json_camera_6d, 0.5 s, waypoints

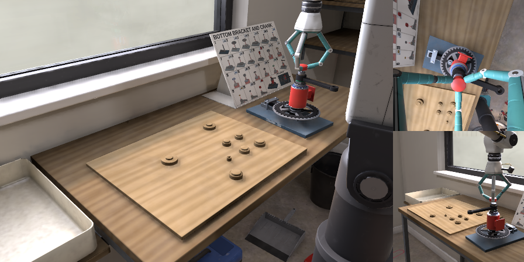R 352 -188 1140, 0 89 46, 47 41 -78, 26, tips 0 -18 166, 17 10 166, -18 10 166. Base. Camera 532, 0 -89 -46
{"arm": {"position": [0.352, -0.188, 1.140], "rotation": [0.885, -0.214, 0.414, 0.466, 0.408, -0.785], "gripper": 0.026, "thumb": [0.000, -0.018, 0.166], "index": [0.017, 0.010, 0.166], "middle": [-0.018, 0.010, 0.166]}, "base": [0.000, 0.000, 0.000]}

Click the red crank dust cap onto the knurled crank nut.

{"arm": {"position": [0.354, -0.179, 1.150], "rotation": [0.977, -0.096, 0.190, 0.213, 0.447, -0.869], "gripper": 0.011, "thumb": [0.000, -0.010, 0.163], "index": [0.003, 0.004, 0.159], "middle": [-0.004, 0.003, 0.160]}, "base": [0.000, 0.000, 0.000]}
